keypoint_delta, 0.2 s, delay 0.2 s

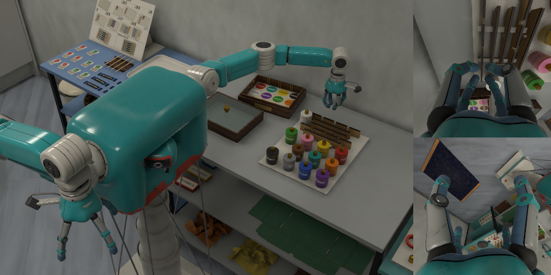R -271 803 646, 0 100 0, 61 0 80, 126, tips 0 -73 123, 72 0 123, 0 72 123, -72 0 123. L 471 1187 1579, -1 100 -2, 17 -2 -99, 20, tips 0 17 123, 16 0 123, 0 -16 123, -16 0 123. Base. Camera 2109, -2 65 76, 100 3 0

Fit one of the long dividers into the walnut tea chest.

Ri500500500r500500500 L504513506503501497501501506t500500499i500500500m500499500r500500500 B500500500
